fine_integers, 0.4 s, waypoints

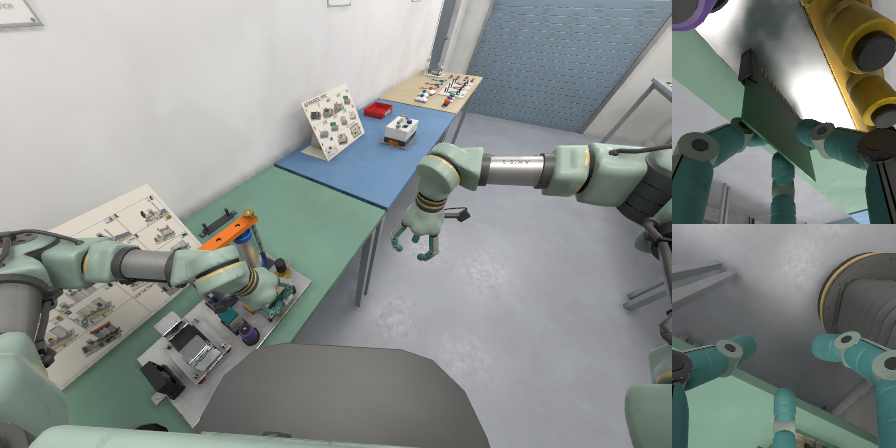R 488 -177 1025, 0 0 -100, -89 45 0, 47, tips 0 -31 146, 28 16 146, -27 16 146. L 372 170 932, 25 -23 -94, 52 85 -7, 19, tips 0 19 146, 14 -9 146, -15 -9 146. Base. Camera 107 5 1493, 70 4 -72, 5 -100 0
48770,-17679,102502,-16421,26773,-38,4696,0,-3131,14632,2758,1577,14618,-2684,1622,14633,37227,16990,93249,7461,27271,-2203,1904,0,1874,14567,1397,-858,14616,-1472,-933,14616,0,0,0

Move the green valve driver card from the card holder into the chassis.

48760,-17681,102516,-16421,26777,-26,4706,0,-3101,14659,2788,1562,14628,-2634,1666,14633,37244,17025,94915,7465,27266,-2204,2072,0,1804,14588,1553,-892,14679,-1592,-939,14688,-1,9,1
